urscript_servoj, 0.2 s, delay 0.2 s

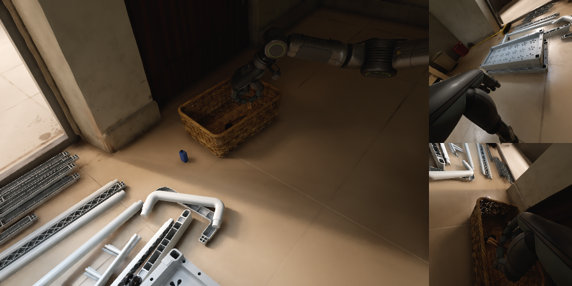R joints 28 50 74 40 -76 -3, 684 -642 161, -12 -14 -98, 99 -8 -11, 1, tips 21 41 128, 22 67 130, 8 54 75, -12 51 67, -26 50 60. L joints 27 15 126 12 -114 15, 593 264 229, 0 0 -100, -100 0 0, 114, tips 18 13 147, 25 -124 148, 5 -125 149, -15 -125 145, -33 -123 122. Torso joints 17. Camera 785 284 870, 3 -72 -69, -99 6 -10
servoj([0.4945, 0.8730, 1.2987, 0.6984, -1.3238, -0.0504]) # right
rq_move(253) # right
set_thumb([0.021, 0.041, 0.128]) # right
set_index([0.022, 0.067, 0.130]) # right
set_middle([0.008, 0.054, 0.075]) # right
set_ring([-0.012, 0.051, 0.067]) # right
set_little([-0.026, 0.050, 0.060]) # right
servoj([0.4678, 0.2559, 2.2023, 0.2133, -1.9930, 0.2642]) # left
rq_move(0) # left
set_thumb([0.018, 0.013, 0.147]) # left
set_index([0.025, -0.124, 0.148]) # left
set_middle([0.005, -0.125, 0.149]) # left
set_ring([-0.015, -0.125, 0.145]) # left
set_little([-0.033, -0.123, 0.122]) # left
set_torso([0.017])

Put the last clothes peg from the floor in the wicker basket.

servoj([0.5419, 0.8913, 0.8493, 0.9373, -1.0879, -0.5966]) # right
rq_move(255) # right
set_thumb([0.022, 0.047, 0.126]) # right
set_index([0.023, 0.061, 0.127]) # right
set_ring([-0.012, 0.051, 0.066]) # right
